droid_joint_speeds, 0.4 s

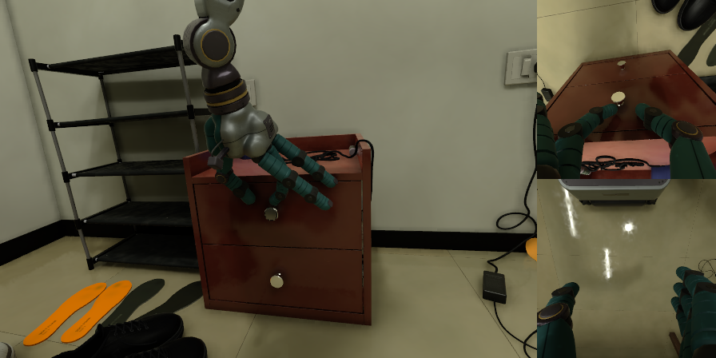R joints -11 75 3 89 -51 30 -31, 650 56 410, 0 0 -100, 0 100 0, 202, tips 0 -119 232, 37 116 235, 0 116 235, -37 116 235. L joints 56 88 -31 86 -10 -34 -45, 161 777 124, 7 41 -91, -99 15 -1, 37, tips 0 34 232, 37 -165 206, 0 -32 235, -37 -164 207. Torso joints 109. Camera 358 140 313, -26 94 -22, 97 25 -8

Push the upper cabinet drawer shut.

[0.00, 0.00, 0.00, 0.00, 0.00, 0.00, 0.00, 0.00, 0.000, 0.000, 0.000, 0.000, 0.000, 0.000, 0.000, 0.000, 0.000, 0.000, 0.000, 0.000, -0.13, -0.05, 0.01, 0.33, 0.15, -0.22, -0.08, 0.81, 0.000, -0.005, -0.001, 0.000, 0.000, 0.000, 0.000, 0.000, 0.000, 0.000, 0.000, 0.000, 0.000]
